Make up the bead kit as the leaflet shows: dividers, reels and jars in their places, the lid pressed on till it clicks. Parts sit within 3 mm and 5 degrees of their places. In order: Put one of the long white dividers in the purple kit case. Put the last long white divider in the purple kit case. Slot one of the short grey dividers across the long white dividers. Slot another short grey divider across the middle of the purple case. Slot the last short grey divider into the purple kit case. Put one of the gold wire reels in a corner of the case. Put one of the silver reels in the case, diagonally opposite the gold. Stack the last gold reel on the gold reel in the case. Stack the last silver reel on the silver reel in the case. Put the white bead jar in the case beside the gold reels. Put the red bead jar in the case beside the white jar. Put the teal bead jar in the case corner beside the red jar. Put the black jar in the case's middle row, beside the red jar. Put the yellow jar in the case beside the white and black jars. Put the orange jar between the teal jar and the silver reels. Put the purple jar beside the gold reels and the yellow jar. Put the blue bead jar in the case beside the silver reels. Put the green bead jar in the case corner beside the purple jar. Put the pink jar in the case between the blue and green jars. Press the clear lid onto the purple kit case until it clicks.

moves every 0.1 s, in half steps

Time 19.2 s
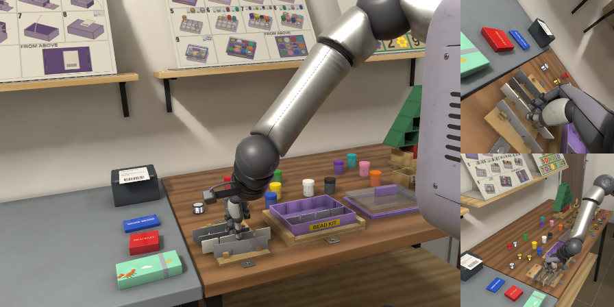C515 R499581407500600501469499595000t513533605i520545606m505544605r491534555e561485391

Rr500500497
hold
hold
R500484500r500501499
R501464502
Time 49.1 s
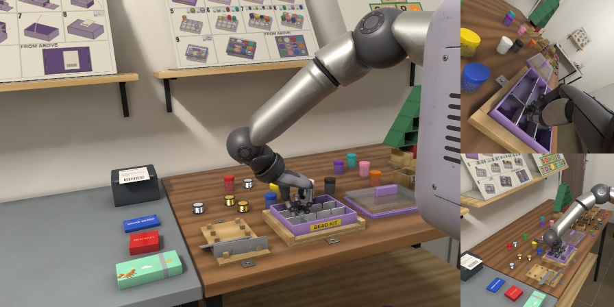C515 R532581426507600506597492522000t512532605i520544606m505546606r491535551e561495394

Rt500497500i500506501m500504500
Rt500496500i500507501m500505500
R500498497i500509500m500503500r500499502
Rt501499499i501509500r500499503
Ri501502498r500499504
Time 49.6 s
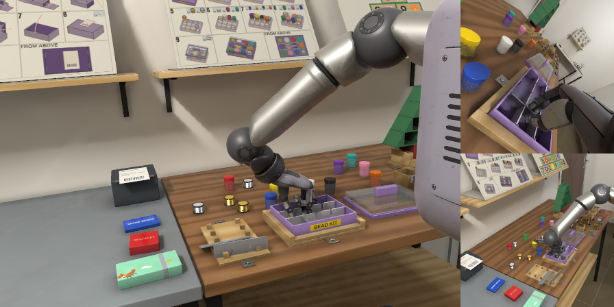C515 R532581426507600506597492522010t512529605i519552606m505550606r492534553e561495394

Rm500499500r500500503
hold
hold
R500484500
R499468498500498500500
R496454495500486500500
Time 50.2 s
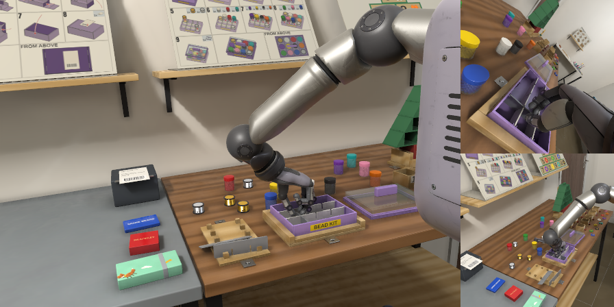C515 R532579426507600507597492522008t513529604i520550605m505549606r491534555e561494394

R492450488497474500500e513454497
R480452480497466500500e509454492
R472460474496462498500e501462489
R468472472496460498500e497470487
R472482474496458498500
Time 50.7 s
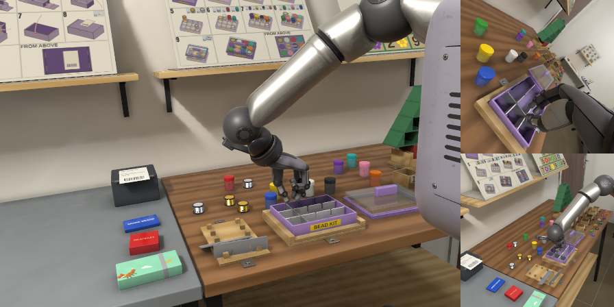C515 R528570423506600506590492543008t513529604i520550605m505549606r491534555e562485392

R475488477496456501500
R479492479496456501500
R476494476496454501500
R473496476496454498500
R468496472496454498500e499486493
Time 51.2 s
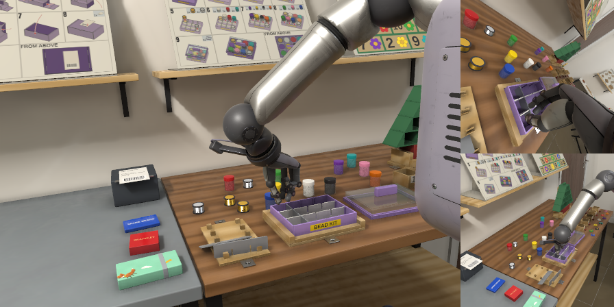C515 R522568418504600505571494570008t513529604i520550605m505549606r491534555e562480390

R465496469497456500500
R462498466496456501500
R461498465496454501500
R461500465496454501500
R461498465498454501500
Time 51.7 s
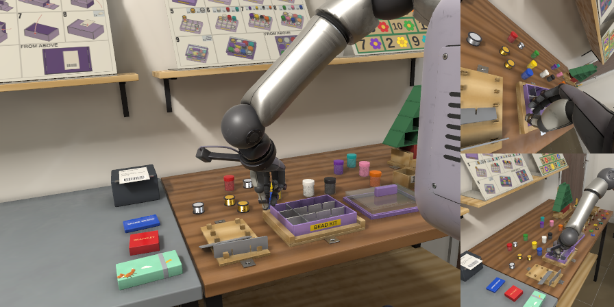C515 R514568411503600503544496590008t513529604i520550605m505549606r491534555e561477388

R464500468498454501500e498494494
R468500470497454500500
R472500474496456501500
R475502477497456503500
R476502479497456503500
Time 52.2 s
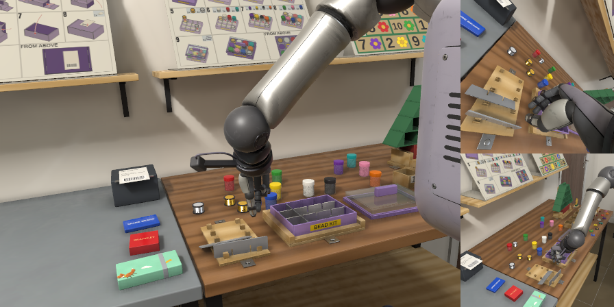C515 R507568406502600502512498599008t513529604i520550605m505549606r491534555e561476387

R476506479497456503500
R472514474498460501500
R468524472498462501500e491516502
R473530476498468501500e491526508
R483532483498474501500e499528514
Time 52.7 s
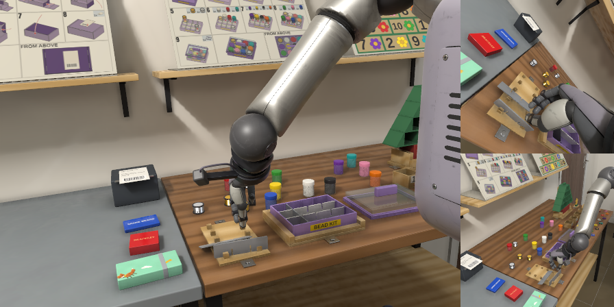C515 R501572401501600501483499599008t513529604i520550605m505549606r491534555e560477387

R492522494e502518511
Re501512507
hold
hold
hold
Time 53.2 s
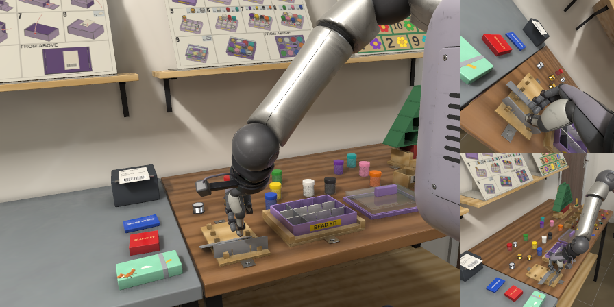C515 R500575400500600501477499597008t513529604i520550605m505549606r491534555e560480388

R502510499
R503522500
R503530500e497524508
R501530502500498500500e501528513
R500524500e503530516
